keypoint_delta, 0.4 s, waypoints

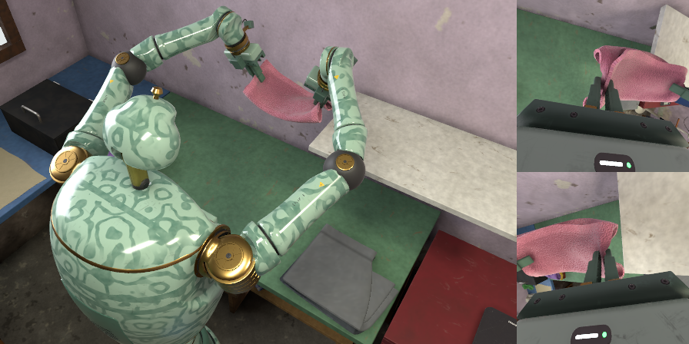R 174 831 1079, -8 90 42, 84 29 -46, 8. L -1 829 1199, 44 90 7, 73 -30 -61, 10. Base. Camera 1296, 0 72 69, 100 0 0

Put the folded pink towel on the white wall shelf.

R488495499505500499497497503 L489496500495502501501499496 B506390499
